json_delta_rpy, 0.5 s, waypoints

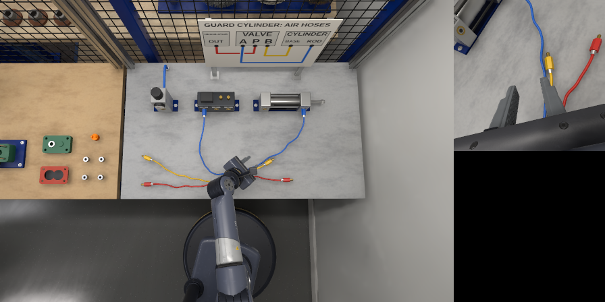R 522 50 98, 54 -39 -75, -59 -81 -1, 33. Base. Camera 412 117 1125, 13 3 -99, 24 -97 0

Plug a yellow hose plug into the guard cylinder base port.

{"arm": {"position": {"x": -11.7, "y": -44.1, "z": -36.0}, "rotation": {"roll": 0.0, "pitch": 0.4, "yaw": -9.3}}, "base": {"forward": 0.1, "left": 0.0, "turn_left": 0.0}}
